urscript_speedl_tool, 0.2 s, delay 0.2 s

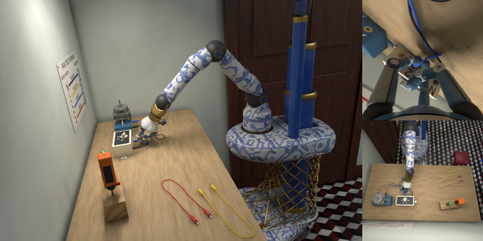R -266 637 1297, -56 81 15, 15 28 -95, 9, tips 0 -11 142, -18 -10 95, 2 7 141. Base. Camera 664, -4 39 92, 100 10 0

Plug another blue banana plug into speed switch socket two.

speedl(in_tool([-0.002, -0.005, -0.002, 0.00, 0.00, 0.00]), a=5)
rq_move(239)
set_thumb([0.000, -0.009, 0.005])
set_index([0.000, 0.000, 0.000])
set_middle([0.007, -0.004, -0.007])
set_base([0.000, 0.000, 0.00])
